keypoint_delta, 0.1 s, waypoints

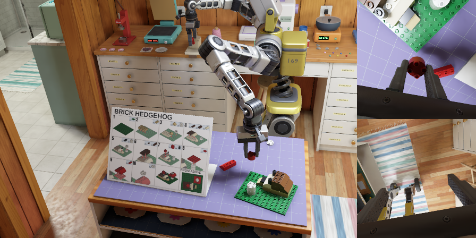R 20 790 2050, 0 100 0, 24 0 97, 110. L 212 913 1120, 0 100 1, -100 0 2, 31. Base. Camera 1019, -4 55 84, 100 8 0

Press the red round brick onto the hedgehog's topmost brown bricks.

R500501500 L555502441508499497488499501 B500500500
